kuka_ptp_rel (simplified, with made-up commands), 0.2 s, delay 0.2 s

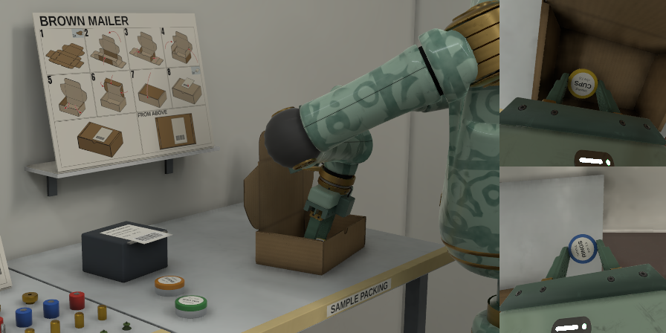R joints 51 56 -61 106 62 -81 79, 536 -312 903, 51 -5 -86, -9 -100 0, 50. L joints 69 12 -99 103 74 -100 124, 397 -12 841, 30 -2 -95, -8 -100 0, 51. Torso joints 357. Base. Camera -103 1425 1280, 40 -90 -19, -91 -41 1

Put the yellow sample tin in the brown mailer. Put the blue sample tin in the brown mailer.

R: PTP_REL {A1 -4.00, A2 1.25, A3 -1.42, A4 9.92, A5 -3.25, A6 -6.32, A7 9.84}
R: GRIP(40.6)
L: PTP_REL {A1 0.04, A2 -0.25, A3 0.05, A4 -0.32, A5 0.36, A6 -0.26, A7 0.16}
L: GRIP(60.6)
